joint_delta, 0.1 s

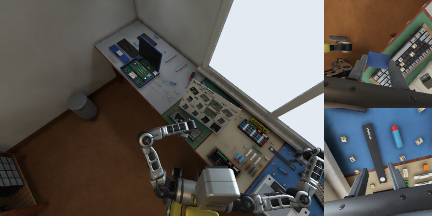R joints 92 79 -83 53 85 -97 104, 377 -652 114, 0 0 -100, -76 65 0, 44. L joints 125 31 -117 106 111 -86 147, 415 155 166, 3 20 -98, 99 -14 0, 46. Torso joints 292. Base. Camera 104 215 1268, 40 9 -91, 17 -98 -2

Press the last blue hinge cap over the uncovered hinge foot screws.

R485492497491507516493500 L498504505507491501469490 B500500500
